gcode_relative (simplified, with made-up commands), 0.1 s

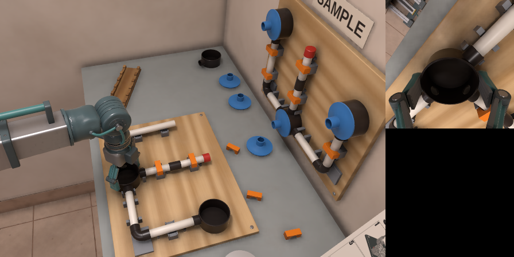R 669 132 893, 0 0 -100, 71 70 0, 79. Base. Camera 682 -455 1662, 20 66 -72, 96 -28 1

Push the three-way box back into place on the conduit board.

G91 G1 X0.3 Y-0.1 Z1.2 A-0.1 B-0.1 C0.2 S67.6
